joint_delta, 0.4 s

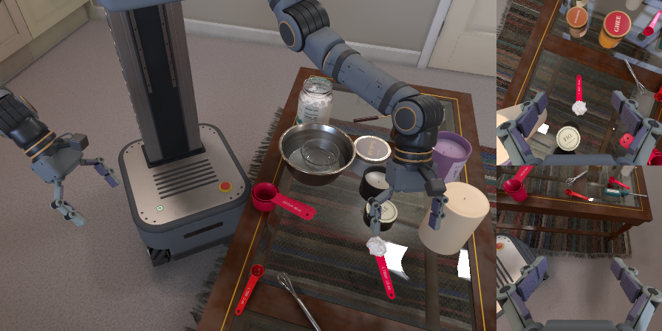R joints -27 45 123 53 -53 144, 401 -235 634, 45 41 -79, 77 -63 12, 106. L joints 42 13 46 23 -66 -30, 693 301 626, 42 -13 -90, -31 -95 0, 106. Torso joints 531. Camera 964 -143 1249, -64 27 -72, 39 92 0

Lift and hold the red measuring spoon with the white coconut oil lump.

R497507500503506502500 L500500500500501500500 T458
